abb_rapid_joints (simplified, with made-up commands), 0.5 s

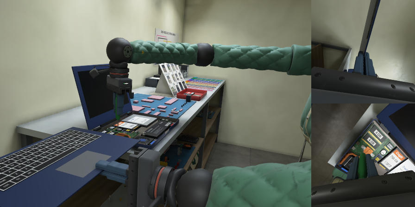R joints 90 -3 -89 69 -91 91 -163, 808 291 116, 0 0 -100, 82 -58 1, 17. L joints 61 98 -92 123 -56 -39 48, 653 614 87, 100 0 0, 0 0 100, 3. Torso joints 593. Base. Camera 392 999 343, 35 -91 -23, -93 -37 6
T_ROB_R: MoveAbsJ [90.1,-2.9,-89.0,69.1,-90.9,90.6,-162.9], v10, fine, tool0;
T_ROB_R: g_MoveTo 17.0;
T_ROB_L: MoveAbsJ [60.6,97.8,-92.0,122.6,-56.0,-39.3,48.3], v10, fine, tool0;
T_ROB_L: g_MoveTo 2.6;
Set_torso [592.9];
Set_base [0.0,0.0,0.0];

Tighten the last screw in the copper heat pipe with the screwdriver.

T_ROB_R: MoveAbsJ [89.8,-3.1,-89.2,68.8,-91.1,90.3,-165.5], v20, fine, tool0;
T_ROB_R: g_MoveTo 0.0;
T_ROB_L: MoveAbsJ [60.6,97.7,-92.2,122.5,-56.7,-39.9,48.9], v10, fine, tool0;
T_ROB_L: g_MoveTo 0.0;
